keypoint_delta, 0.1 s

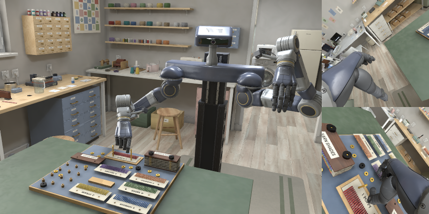R -140 572 1179, 0 100 0, 13 0 -99, 27, tips 16 18 107, 16 77 109, 6 44 74, -10 40 66, -22 39 59. L 430 270 977, 0 100 0, 36 0 93, 96, tips 15 12 123, 21 -106 124, 4 -106 125, -13 -107 122, -28 -104 102. Base. Camera 1482, 1 29 96, 100 -3 0

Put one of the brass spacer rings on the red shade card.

R507509483495499487503499512t501506499i501493499m500500500r500500500l500500499 L500500500 B500500500
